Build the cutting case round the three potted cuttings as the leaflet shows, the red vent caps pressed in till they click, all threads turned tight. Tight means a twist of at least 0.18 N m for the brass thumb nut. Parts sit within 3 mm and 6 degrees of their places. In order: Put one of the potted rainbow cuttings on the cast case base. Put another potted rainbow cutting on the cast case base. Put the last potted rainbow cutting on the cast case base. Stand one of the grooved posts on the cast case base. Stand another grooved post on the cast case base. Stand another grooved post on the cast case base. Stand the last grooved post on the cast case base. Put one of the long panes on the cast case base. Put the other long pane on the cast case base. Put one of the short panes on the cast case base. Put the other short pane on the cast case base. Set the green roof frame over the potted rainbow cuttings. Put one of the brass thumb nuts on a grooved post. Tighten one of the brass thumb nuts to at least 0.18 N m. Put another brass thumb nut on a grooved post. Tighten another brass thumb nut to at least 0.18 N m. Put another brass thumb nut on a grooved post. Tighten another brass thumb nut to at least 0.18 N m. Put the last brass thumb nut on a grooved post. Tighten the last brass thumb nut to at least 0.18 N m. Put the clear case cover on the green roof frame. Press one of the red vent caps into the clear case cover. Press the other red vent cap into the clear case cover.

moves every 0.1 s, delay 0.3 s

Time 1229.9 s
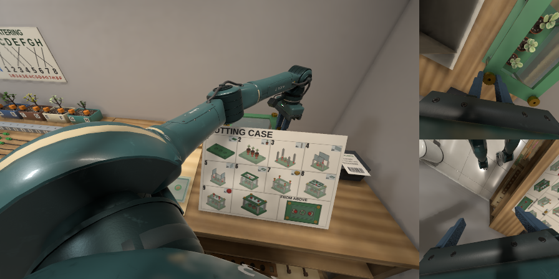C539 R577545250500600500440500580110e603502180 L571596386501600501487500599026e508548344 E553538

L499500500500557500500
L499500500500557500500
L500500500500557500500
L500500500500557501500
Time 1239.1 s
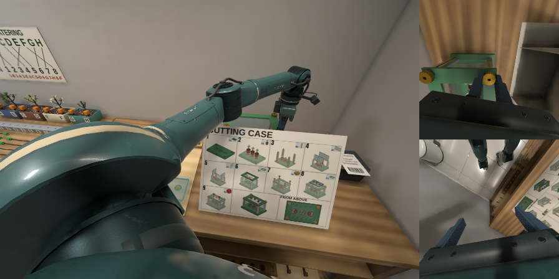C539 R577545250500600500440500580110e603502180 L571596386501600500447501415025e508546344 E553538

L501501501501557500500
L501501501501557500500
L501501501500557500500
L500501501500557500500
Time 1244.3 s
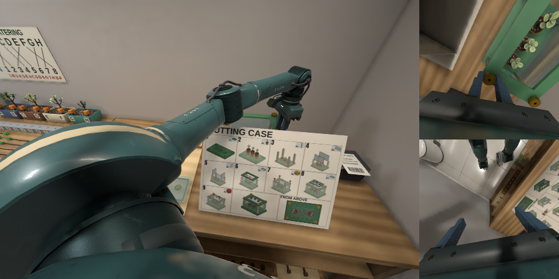C539 R577545250500600500440500580110e603502180 L571596386501600501483499599025e508548344 E553538

L500500500500534500500
L500500500500551500500
L500500500500556500500
L500500500500557500500
L500500500500557501500
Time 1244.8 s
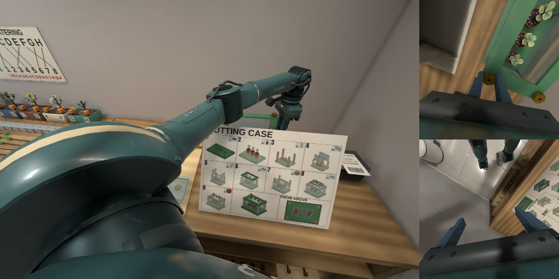C539 R577545250500600500440500580110e603502180 L571596386501600501514499599025e508547344 E553538

L500500500500557501500
L500500500500557501500
L499500500500558500500
L499500500500558500500
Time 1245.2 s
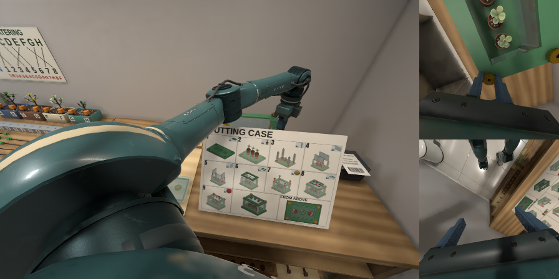C539 R577545250500600500440500580110e603502180 L571596386501600500581499558025e508547344 E553538

L499500500500557501500
L500500500501557501500
L500500500501557501500
L500500500501557500500
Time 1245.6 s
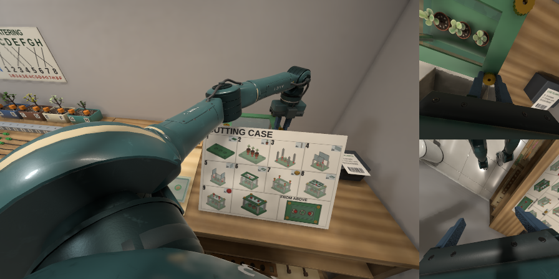C539 R577545250500600500440500580110e603502180 L571596385502600500598498480025e508547344 E553538

L499500501500557500500
L500500501501558501500
L500500501501558501500
L500500501501557500500
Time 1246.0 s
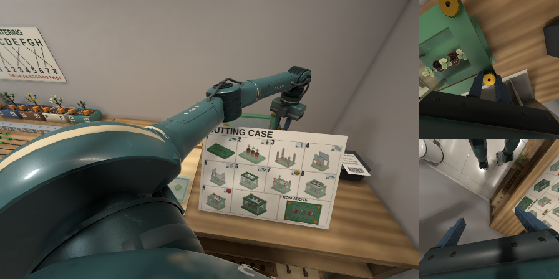C539 R577545250500600500440500580110e603502180 L571596385502600500553499415025e508546344 E553538

L500501501501557500500
L500501501501557500500
L500501501501557500500
L500501501501557500500
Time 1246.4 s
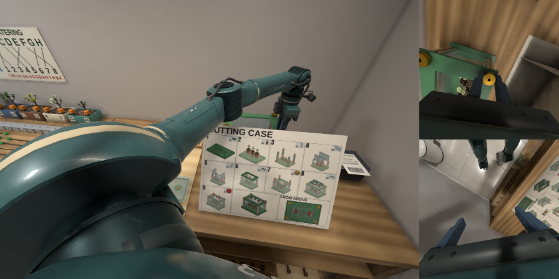C539 R577545250500600500440500580110e603502180 L571596386501600500474500403025e508546344 E553538

L500501501501557500500
L500501501501557500500
L501501501501557500500
L501501501500558500500
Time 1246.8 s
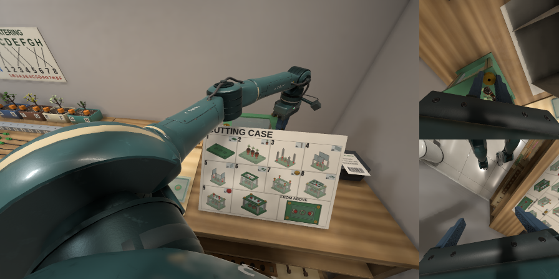C539 R577545250500600500440500580110e603502180 L571596386501600500412501453025e508545344 E553538

L501501501500558500500
L500501500500557500500
L500501500500545500500
L500501500500523500500
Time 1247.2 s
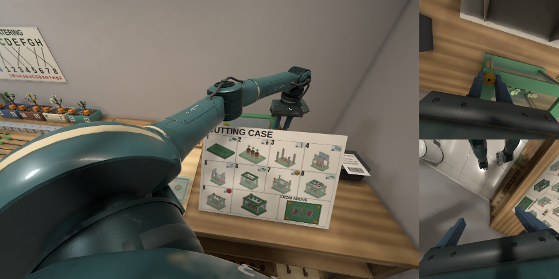C539 R578545250500600500440500580110e603502180 L571596386501600500405501532025e509545344 E553538

L500501500500507500500
hold
hold
L500501500500500500510
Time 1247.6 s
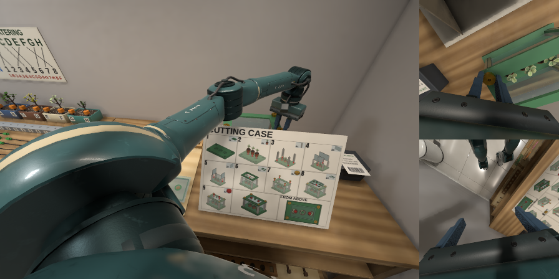C539 R577545250500600500440500580110e603502180 L571597386501600500433501574025e508545344 E553538

hold
hold
hold
L500499500500487500500
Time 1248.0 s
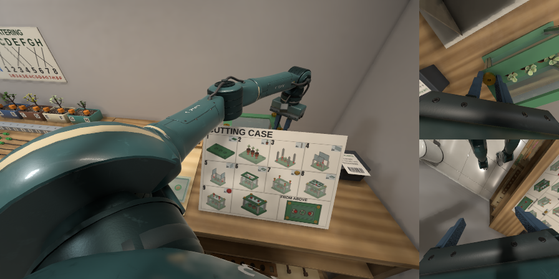C539 R577545250500600500440500580110e603502180 L571597386501600500433501575035e508545344 E553538

L500499501500466500500
L500499501500449500500
L500500500500443500500
L500500500500443500500
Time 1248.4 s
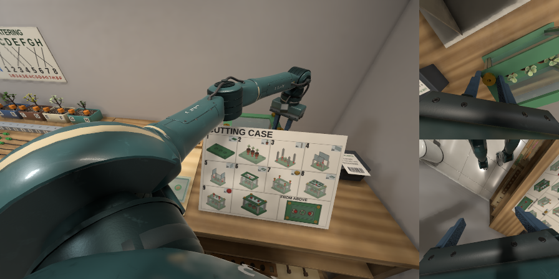C539 R577545250500600500440500580110e603502180 L571597386501600500425501566035e508545344 E553538

L500500500500443500500
L500500500500443500500
L500500500500443499500
L500500500500443499500
